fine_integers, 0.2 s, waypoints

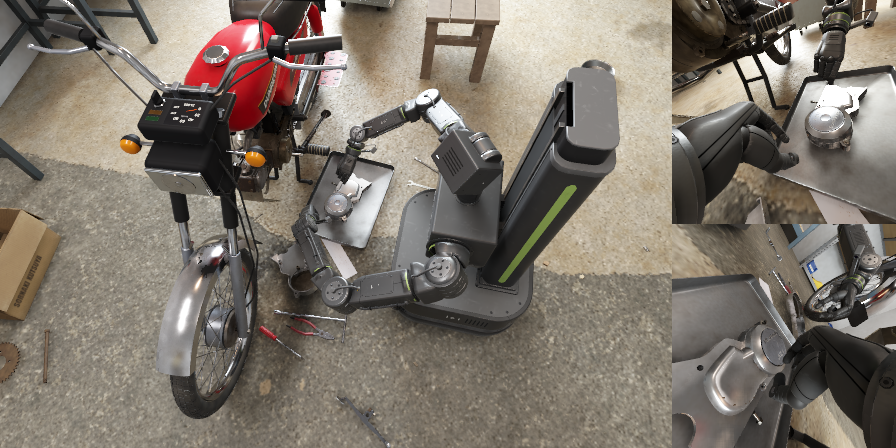R 484 -291 96, 27 14 -95, 5 99 16, 8, tips 15 25 91, 15 54 91, 6 36 62, -8 33 56, -18 33 50. L 531 -67 152, -24 -24 -94, -57 82 -7, 9, tips 13 -24 105, 13 -55 105, 6 -37 62, -8 -34 56, -18 -32 50. Base. Camera 175 650 1551, 18 -44 -88, -97 -24 -7
48387,-29122,9603,1018,28637,2250,778,1470,2483,9063,1475,5396,9149,556,3645,6189,-844,3350,5562,-1832,3294,4966,53089,-6678,15245,8361,-27027,2362,903,1251,-2398,10488,1258,-5457,10509,554,-3664,6226,-823,-3365,5561,-1778,-3235,4981,0,0,0

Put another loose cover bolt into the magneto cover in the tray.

50178,-29799,8243,2886,30067,1117,798,1473,2465,9064,1474,5401,9145,555,3646,6199,-848,3346,5569,-1788,3299,4889,53092,-6690,15208,8370,-27035,2378,923,1262,-2387,10489,1235,-5446,10502,545,-3677,6183,-825,-3367,5569,-1724,-3225,4916,-1,-1,-3
